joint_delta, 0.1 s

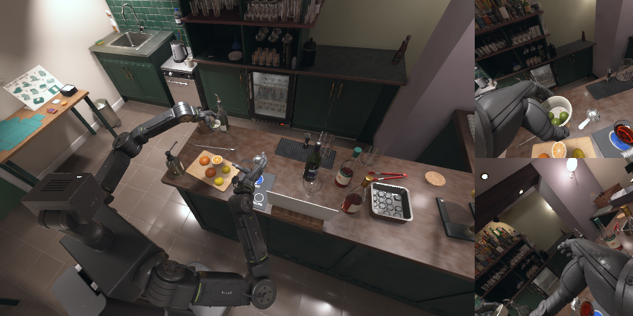R joints 38 49 -20 126 29 -53 122, 574 -183 442, 59 80 -10, 81 -59 0, 81, tips 13 -23 96, 17 101 97, 3 102 98, -11 102 95, -23 96 79. L joints 95 26 -74 69 64 -72 70, 700 99 386, 12 -39 -91, -95 -31 1, 46, tips 13 -10 105, 20 -69 105, 5 -69 105, -9 -36 47, -18 -35 43. Torso joints 924. Base. Camera 144 -513 1141, 46 42 -79, 56 -82 -10

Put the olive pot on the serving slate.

R500500500502500499501500t500499500i500501500m500501500r500499500l499502497 L500502500503500499501485t501487499i500507499m500506499r500500500l500500500 B512467522
